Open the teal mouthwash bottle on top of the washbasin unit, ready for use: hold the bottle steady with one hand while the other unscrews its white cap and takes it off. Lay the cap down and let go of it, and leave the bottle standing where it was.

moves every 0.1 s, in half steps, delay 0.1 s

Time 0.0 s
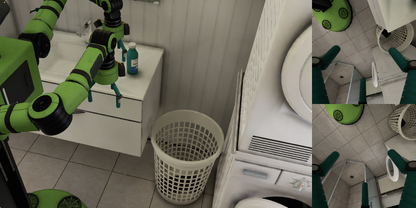C541 R465686471500600500525500597102e437647410 L465690546500600500525500597102e411637591

hold
R501510508506498498500 L503502514500508500500
R501526521515496493500 L508508535500522500500
R501548540529494486500 L514516565500542500500
R500568557541490478500 L519522593500562500500
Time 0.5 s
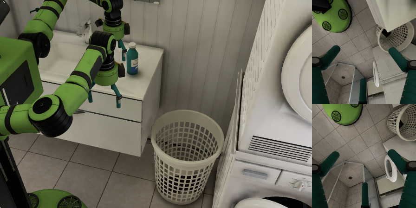C541 R465688473502600504524496597102e437648409 L465691548500600500531500595102e411639592

R500580570550488473500 L521526611500576500500e470552525
R498588577555488469500 L524528621502584499500
R498590577557488468500 L523530625502586499500
R497590577557488468500 L522530628502586499500
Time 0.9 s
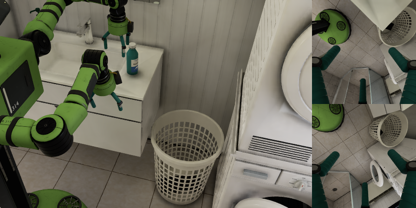C541 R465701483515595529516469594102e438659402 L469695565500600499565500576102e407648596

R497590577556488466500 L523532630502586499500
R497590579556488464500 L523532631502586499500
R497590579555488462500 L525536629504586499500
R497588579555490462500 L524540627502586499500
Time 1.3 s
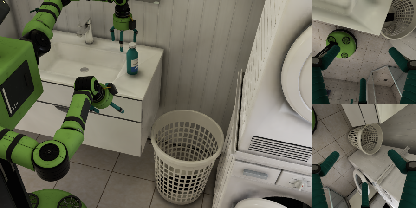C541 R465715495527578556503441581102e436677395 L472700584500600499592500540102e404649597

R497588577555490462500 L523546623504586499500
R497588577555492462500 L523550623502586499500
R498590575554492461500 L522556621502586499500
R496590575552494459500e397668545 L523560619502586499500
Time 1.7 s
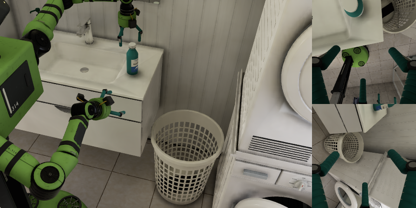C541 R465728507537552577486421560102e429699395 L476706603500600499600500495102e406652597

R495588573552494459500e384660562 L521566613502580499500
R494584570552496459500e383642580 L521568607504568499500
R496574556546500461500 L516562592504548499500
R498560543540502468500 L512552574
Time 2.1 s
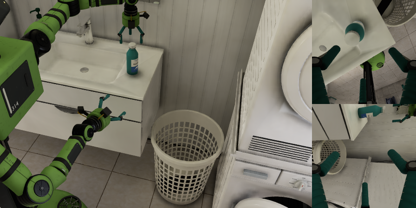C541 R464741519541520589466413535102e414723403 L479716620500600499589500455102e412660597

R499540528528502476500 L508536548502512499500
R499524515516502486500 L505520526
R499510504
R500504500 L501502504
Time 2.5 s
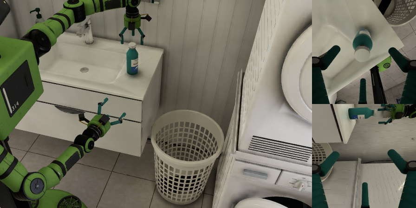C541 R463747523543501590455413522102e405732412 L480722628500600500585500448102e418667596

hold
hold
hold
L499512503
L497522505
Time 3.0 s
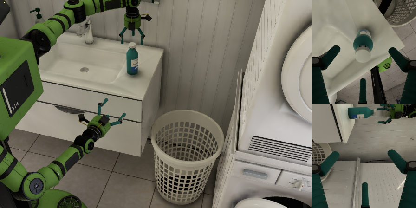C541 R463747523543500590455414522102e404733413 L480722628500600500585500448102e418668595

L496528506
L497524505500500500460
L501516502500500500460
L500508500500500500460
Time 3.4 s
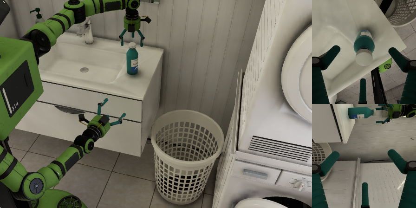C541 R463747523543500590455413522102e404733413 L480726629500600500585500448100e418668595

L500504500500500500460
L500500500500500500467
hold
hold
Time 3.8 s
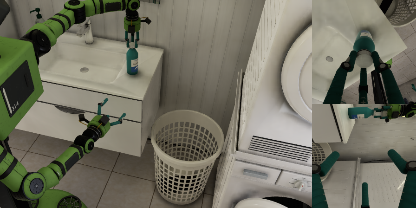C541 R463747523543500590455413522102e404732413 L480727629500600500585500448036e418668595

hold
L499496498
L499476490
L499454477500502500500
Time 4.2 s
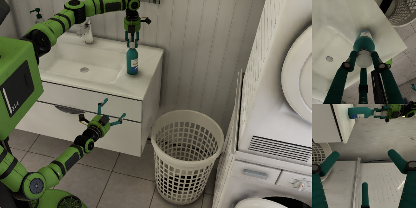C541 R463747523543500590455413522102e404732413 L480727629500600500585500448036e418668595

L496440444500510500500
L492440408500522500500
L487458375500538500500
L482476360498552501500
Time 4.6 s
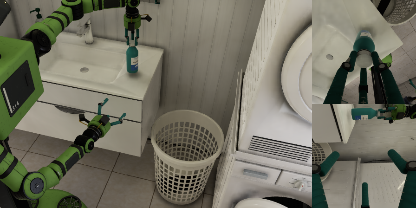C541 R464747524543500590455413522102e404732413 L480720623500600501583500444036e415663597

L482492354498560501500
L484498353498564501500
L486500353498566501500
L486498353498566501500
